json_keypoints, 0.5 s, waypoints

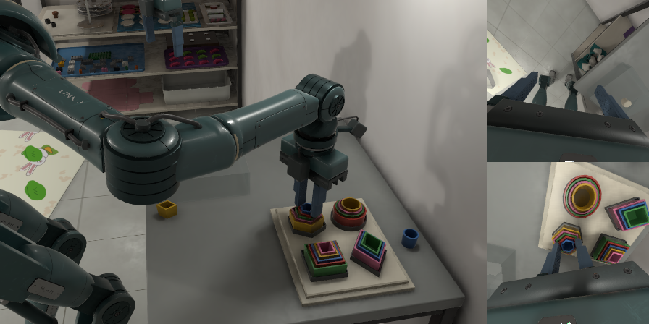R 406 -539 66, -1 -1 -100, -1 -100 1, 28. L 466 -5 187, 0 0 -100, 0 -100 0, 110. Base. Camera -98 -948 612, 53 62 -58, 76 -65 0
{"right": {"points": [407.0, -538.7, 186.1, 406.3, -515.2, 65.9, 405.8, -563.7, 66.2]}, "left": {"points": [465.7, -5.0, 307.5, 465.7, -70.0, 187.5, 465.7, 60.0, 187.5]}, "base": [0.0, 0.0, 0.000]}

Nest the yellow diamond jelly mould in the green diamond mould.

{"right": {"points": [405.4, -536.3, 194.0, 404.9, -512.3, 73.7, 404.1, -562.5, 74.2]}, "left": {"points": [465.5, -5.2, 307.9, 465.6, -70.2, 187.9, 465.5, 59.8, 187.9]}, "base": [-0.4, 0.3, 0.000]}
